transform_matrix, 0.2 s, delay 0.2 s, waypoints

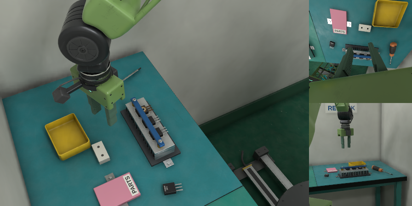R 824 95 173, 0 0 -100, 86 -51 0, 42. Base. Camera 626 533 769, 12 -64 -76, -99 -17 -1
matrix: 0.510 0.860 0.003 0.824 0.860 -0.510 -0.002 0.095 0.000 0.004 -1.000 0.173; gripper: 0.042
base: 0.000 0.000 0.000

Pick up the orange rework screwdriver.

matrix: 0.510 0.860 0.004 0.836 0.860 -0.510 -0.001 0.060 0.001 0.004 -1.000 0.163
base: -0.001 0.001 -0.002
